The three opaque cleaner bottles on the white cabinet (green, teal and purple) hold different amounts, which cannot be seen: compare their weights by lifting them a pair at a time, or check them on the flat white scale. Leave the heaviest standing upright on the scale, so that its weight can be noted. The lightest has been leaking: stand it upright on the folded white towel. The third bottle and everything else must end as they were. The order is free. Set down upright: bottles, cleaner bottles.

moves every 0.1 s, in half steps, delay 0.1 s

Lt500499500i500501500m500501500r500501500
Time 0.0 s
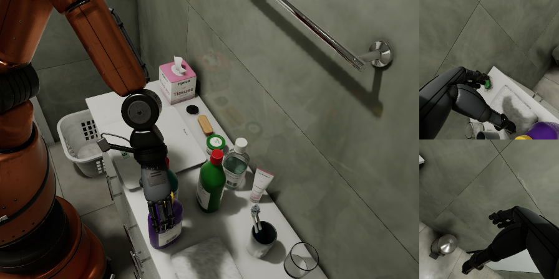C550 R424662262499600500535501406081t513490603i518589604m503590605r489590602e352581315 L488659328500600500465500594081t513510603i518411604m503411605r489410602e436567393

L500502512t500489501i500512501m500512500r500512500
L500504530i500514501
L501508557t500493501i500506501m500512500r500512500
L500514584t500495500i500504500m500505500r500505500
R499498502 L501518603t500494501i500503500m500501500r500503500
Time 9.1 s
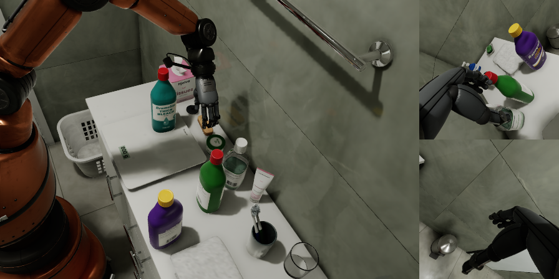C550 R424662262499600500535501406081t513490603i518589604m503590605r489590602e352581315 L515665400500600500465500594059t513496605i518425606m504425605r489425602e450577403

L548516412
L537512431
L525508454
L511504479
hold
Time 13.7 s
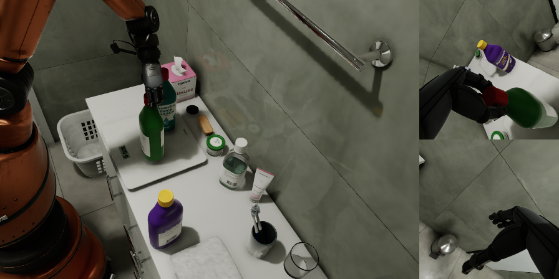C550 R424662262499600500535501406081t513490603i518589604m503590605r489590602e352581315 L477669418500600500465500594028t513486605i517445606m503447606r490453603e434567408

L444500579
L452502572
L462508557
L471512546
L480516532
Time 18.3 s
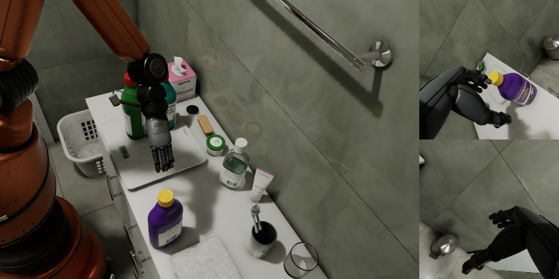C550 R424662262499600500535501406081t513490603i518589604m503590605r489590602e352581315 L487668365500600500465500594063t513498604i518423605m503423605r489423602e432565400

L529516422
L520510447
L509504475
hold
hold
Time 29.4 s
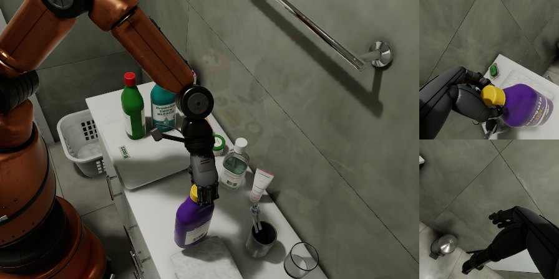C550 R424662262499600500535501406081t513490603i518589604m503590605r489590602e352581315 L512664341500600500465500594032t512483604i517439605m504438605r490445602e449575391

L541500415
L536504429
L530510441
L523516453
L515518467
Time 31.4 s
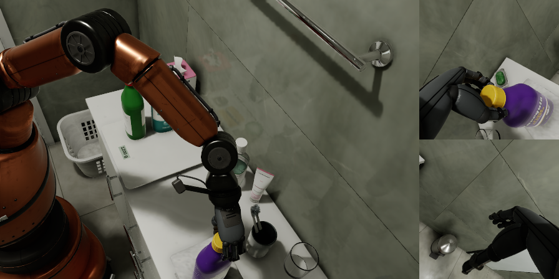C550 R424662262499600500535501406081t513490603i518589604m503590605r489590602e352581315 L525671314500600500465500594047t512491605i517432606m504431606r490437602e461591374

L497462501i500496500
L495448509t501500500
L490446522t500499500
L475462546t500499500
L463482569
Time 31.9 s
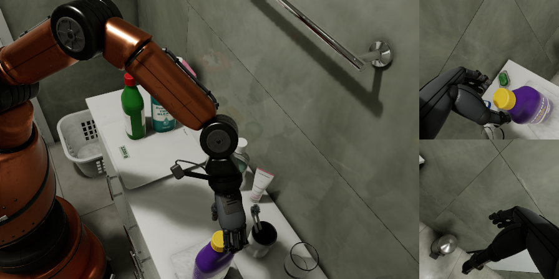C550 R424662262499600500535501406081t513490603i518589604m503590605r489590602e352581315 L524660317500600500465500594060t513497604i517425606m504425606r489424602e457585376

L455494587
L450498596
L448500599
L447500598
L447498597
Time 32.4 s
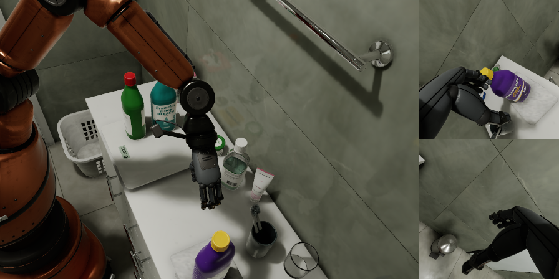C550 R424662262499600500535501406081t513490603i518589604m503590605r489590602e352581315 L511659341500600500464500593059t513497605i517425606m504425606r489424602e447574391

L447498597
L448500599
L449500598
L449500598
L447500597
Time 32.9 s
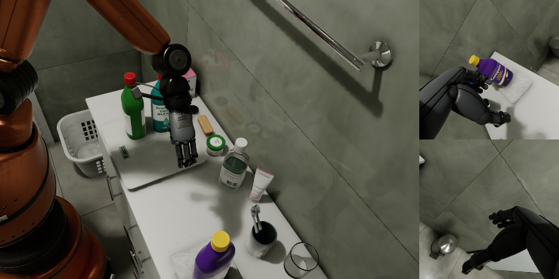C550 R424662262499600500535501406081t513490603i518589604m503590605r489590602e352581315 L499659365500600500464500593059t513497605i517425606m504425606r489424602e434566400

L449498598
L449500598
L449502598
L449504598
L449506598
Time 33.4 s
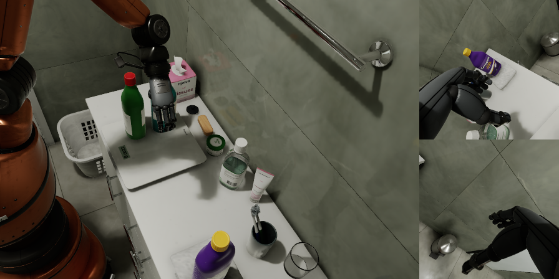C550 R424662262499600500535501406081t513490603i518589604m503590605r489590602e352581315 L484659394500600500465500594059t513497605i517425606m504425606r489424602e424562404

L448508599
L447508597
L449508598
L449510598
L449510598500500500500
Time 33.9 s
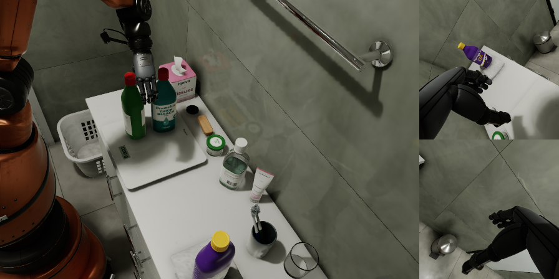C550 R424662262499600500535501406081t513490603i518589604m503590605r489590602e352581315 L471661420500600500465500594059t513497605i517425606m504425606r489424602e425563406

L449508598
L452508592
L463506573
L474504547
L488502523
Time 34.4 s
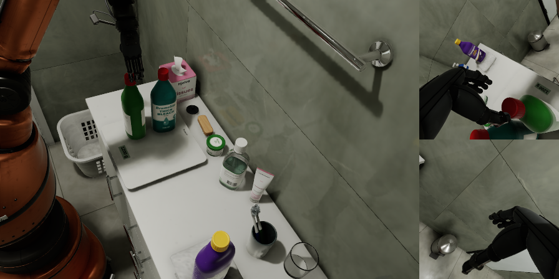C550 R424662262499600500535501406081t513490603i518589604m503590605r489590602e352581315 L459663443500600500465500594059t513497605i517425606m504425606r489424602e436569412

hold
hold
hold
hold
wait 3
L501512498t500495500i500504500m500505500r500505500
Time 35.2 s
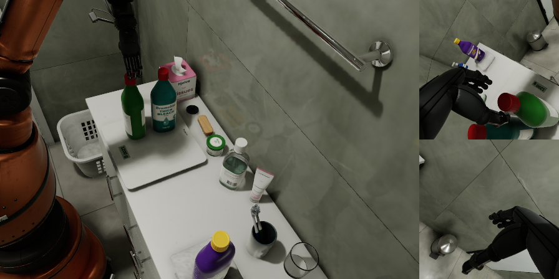C550 R424662262499600500535501406081t513490603i518589604m503590605r489590602e352581315 L458664445500600500465500594059t513497605i517425606m504425606r489424602e437571413

L500528500
L500540500m500505500
L500544500t500496500i500504500m500505500r500505500
L498538499t500496500i500504500m500505500r500505500
L498528499t500496500i500504500m500505500r500505500
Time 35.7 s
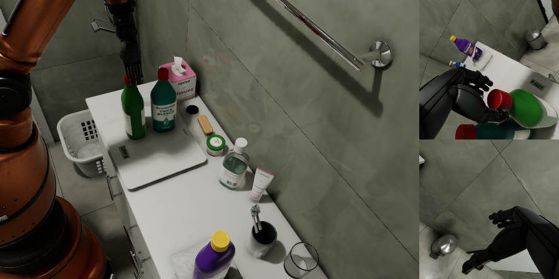C550 R424662262499600500535501406081t513490603i518589604m503590605r489590602e352581315 L458672445500600500465500594048t513491605i517430606m504431606r490431602e442574415

L500514500t500496500i500504500m500506500r500505500
Lt500496500i500505500m500506500r500505500
Lt500501500i500505500m500506500r500505500
Li500506500m500506500r500505500
Li500506500m500506500r500506500
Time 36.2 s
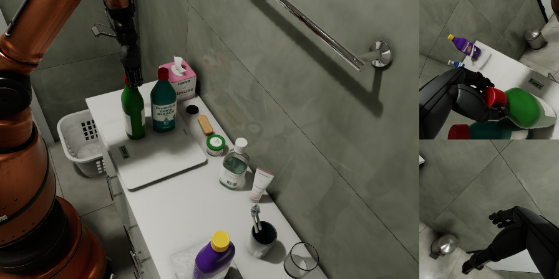C550 R424662262499600500535501406081t513490603i518589604m503590605r489590602e352581315 L458675445500600500465500594038t513488605i517437606m504440606r490438602e444577417

Li500506500m500506500r500505500
Li500506500m500506500r500506500
Li500507500m500501500r500506500
Li500507500m500500499r500506500
Lr500506500
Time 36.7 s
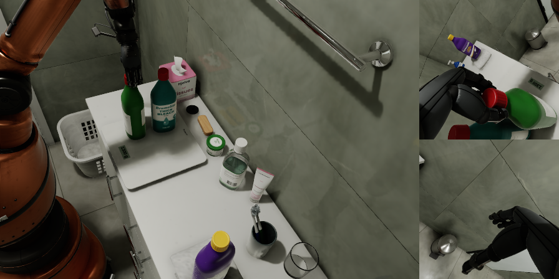C550 R424662262499600500535501406081t513490603i518589604m503590605r489590602e352581315 L458675445500600500465500594033t513491605i517445606m504446606r490447602e444577416

Lt501488499i500505498m500505499r500505500
L499494502t501478496i500509496m500507498
L500490500t502471493i500513494m500509497
L502482496t502474494i499514495
L504474489t502474494i499517494m500511496r500502500
